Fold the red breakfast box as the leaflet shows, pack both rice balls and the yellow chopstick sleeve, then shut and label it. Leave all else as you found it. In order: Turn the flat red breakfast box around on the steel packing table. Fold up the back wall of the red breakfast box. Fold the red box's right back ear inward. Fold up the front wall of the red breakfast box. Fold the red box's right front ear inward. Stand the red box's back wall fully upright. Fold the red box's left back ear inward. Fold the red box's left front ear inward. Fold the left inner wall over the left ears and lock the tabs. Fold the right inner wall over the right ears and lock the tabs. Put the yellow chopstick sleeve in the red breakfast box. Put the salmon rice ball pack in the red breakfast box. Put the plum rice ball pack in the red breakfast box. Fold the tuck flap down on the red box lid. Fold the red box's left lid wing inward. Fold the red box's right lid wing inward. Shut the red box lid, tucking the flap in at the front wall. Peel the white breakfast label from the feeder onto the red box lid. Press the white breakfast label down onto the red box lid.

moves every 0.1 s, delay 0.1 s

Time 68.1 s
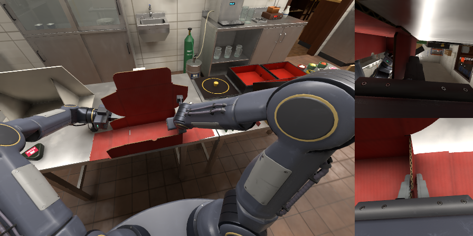C548 R502637358486585551597501525009e551536285 L446627361596524513487500599000e401570289

hold
hold
hold
hold
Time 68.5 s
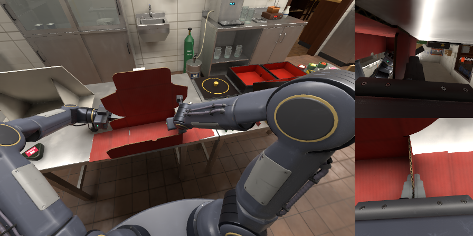C548 R503637359487585551597500525002e550536285 L446627361596524513487500599000e401570289

L493502500518508507500
L485504501537515514500
L480506501546519517500
L480506500547520517500
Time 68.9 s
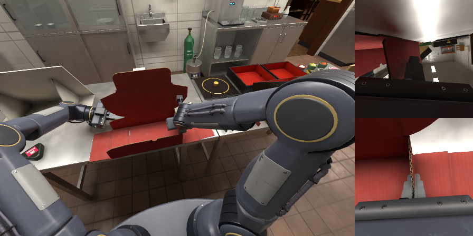C548 R503637359487585551597500524002e550536285 L441628361593534509506460592000e400571289

L478507497547521517500
L478507494545521516500
L479507490545521516500
L483507486542519515500
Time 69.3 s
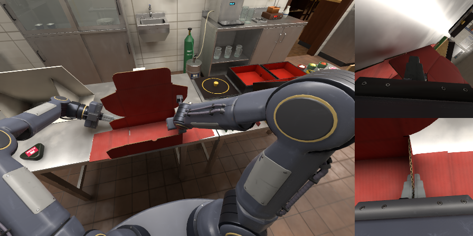C548 R503637359487585551597500524002e550536285 L432632359586550510542420543000e397570284

L494505479530511511500
L506503473518502507500
L516500472513495506500
L521500474512493508500
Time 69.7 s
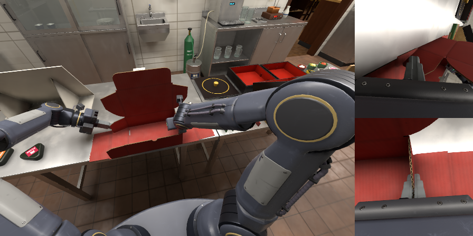C548 R503637359487585551597500525002e550536285 L432633350580556522555417513000e397560271

L525499479511492512500
L527500484510492515500
L530500490509493520500
L530500495507493523500
